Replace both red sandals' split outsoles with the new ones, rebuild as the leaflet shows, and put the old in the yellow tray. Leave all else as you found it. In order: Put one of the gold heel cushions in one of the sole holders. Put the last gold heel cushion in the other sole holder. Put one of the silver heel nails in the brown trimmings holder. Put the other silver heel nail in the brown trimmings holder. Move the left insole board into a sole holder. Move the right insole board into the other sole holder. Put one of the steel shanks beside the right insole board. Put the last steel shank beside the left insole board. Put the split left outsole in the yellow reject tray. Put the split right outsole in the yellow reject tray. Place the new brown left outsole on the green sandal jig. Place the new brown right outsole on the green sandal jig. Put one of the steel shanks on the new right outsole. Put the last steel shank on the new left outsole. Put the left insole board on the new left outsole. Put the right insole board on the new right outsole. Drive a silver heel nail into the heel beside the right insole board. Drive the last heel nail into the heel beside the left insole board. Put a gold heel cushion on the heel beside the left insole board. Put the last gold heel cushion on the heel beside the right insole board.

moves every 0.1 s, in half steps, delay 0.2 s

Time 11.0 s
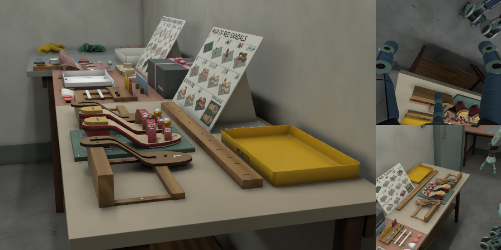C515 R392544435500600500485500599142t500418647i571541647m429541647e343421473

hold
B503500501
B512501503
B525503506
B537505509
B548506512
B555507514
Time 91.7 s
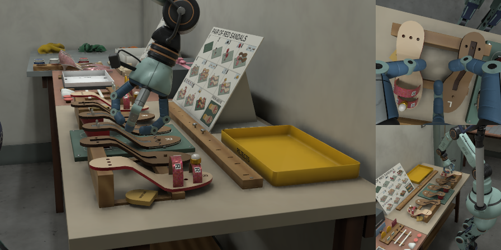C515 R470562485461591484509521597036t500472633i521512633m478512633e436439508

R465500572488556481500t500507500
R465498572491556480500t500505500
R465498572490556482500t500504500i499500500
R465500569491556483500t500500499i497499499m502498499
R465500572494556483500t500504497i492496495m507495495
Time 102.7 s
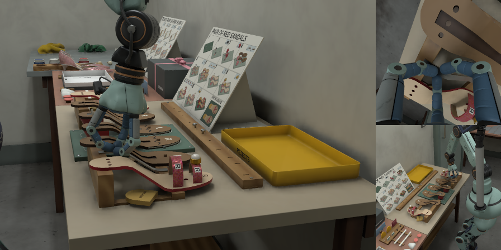C515 R463574479479597493594522527010t500488631i513505632m487505632e435439500

Rt500495502i503504501
Rt500496502i501502501
hold
R500500500m500499500
R500492500t500498502i500499500
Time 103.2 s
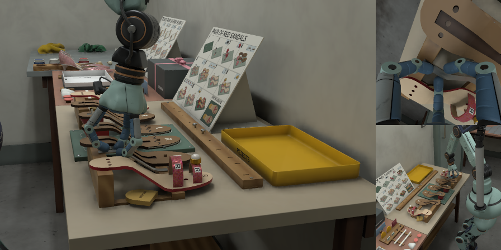C515 R463574479479597493594523527021t500481632i516510633m484510633e435439500

R500484500
Rt500501500
R500496500t500502499
R500500500501500501500
hold
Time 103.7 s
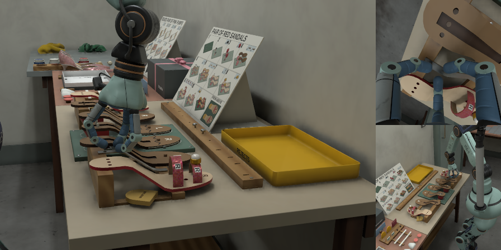C515 R463572479479597493594522527021t500480634i516509633m484509633e433438500

hold
R496486510
R492474526
R485478557500500497500
R476490587
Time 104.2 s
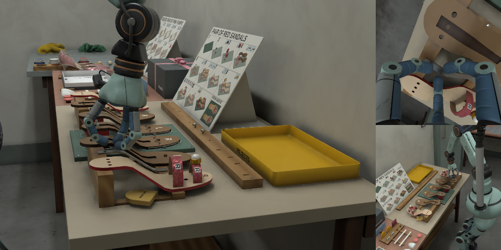C515 R463569482478597494594523527020t500481633i516509633m484509633e432436502

R472496603501500499500
R471498607503500497500
R469498608
R469498606501500499500
R471498607503500497500
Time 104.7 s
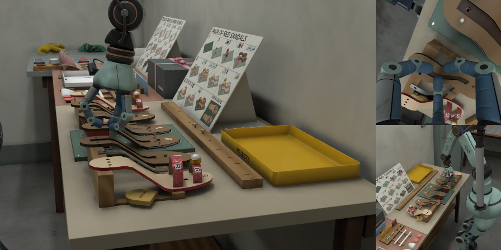C515 R456568506481598494594520527020t500481633i516509633m484509633e427431513

R469498608503500497500
R469498606
R471498607503500497500
R472498603
R472500597504500498500
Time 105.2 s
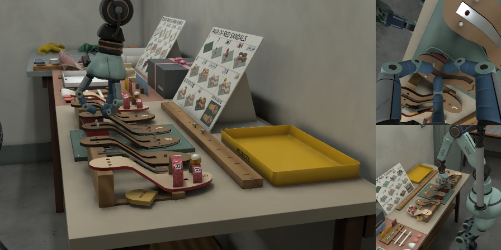C515 R447567537484598494594517528020t500481633i516509633m484509633e420427529

R480508574
R487514546
R496510521
hold
R500500500
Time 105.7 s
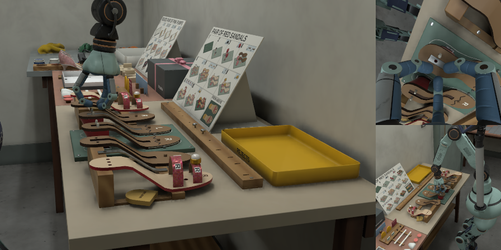C515 R442569554485599495595516528020t500481633i516509633m484509633e419429538

hold
R500502500
R500510500
R499518499
R499522499
R500520500
